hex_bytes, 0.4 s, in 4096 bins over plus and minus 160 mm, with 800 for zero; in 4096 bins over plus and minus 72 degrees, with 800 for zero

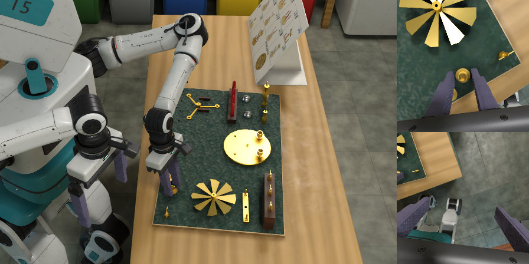R -187 939 696, 0 100 0, -47 0 -88, 128. L -49 1233 960, 13 99 -7, -47 0 -88, 34. Base. Camera 2137, 2 72 69, 100 -2 0

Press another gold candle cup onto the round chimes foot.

800800800800800800000800800800800800800FFF800800800
